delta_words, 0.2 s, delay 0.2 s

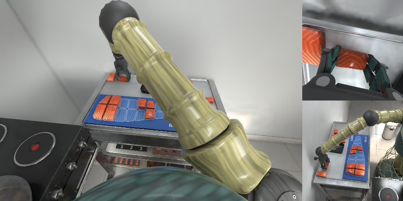R -216 591 811, 0 100 1, 97 0 -22, 74. Base. Head -23 46. Camera 617, 0 72 69, 100 0 0

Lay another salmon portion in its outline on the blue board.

R right 1 up 38 near 8 ccw 3 close 3 B500500500 E499500
